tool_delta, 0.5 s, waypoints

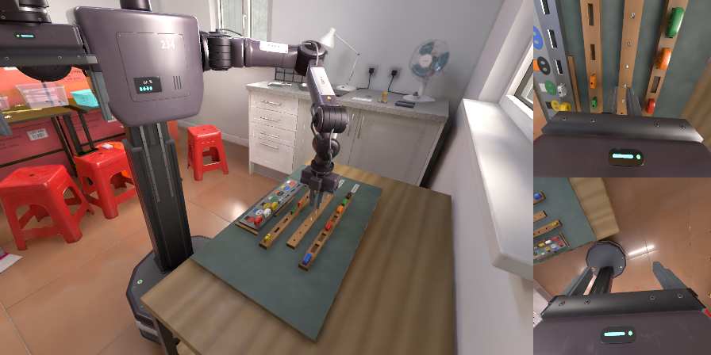R -306 114 353, 0 100 0, -75 0 -66, 110. L 179 473 646, -1 100 0, 83 0 -55, 14. Base. Camera 536, 2 50 86, 100 -3 0

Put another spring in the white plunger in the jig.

R500500500 L502505522499500500500 B500500500
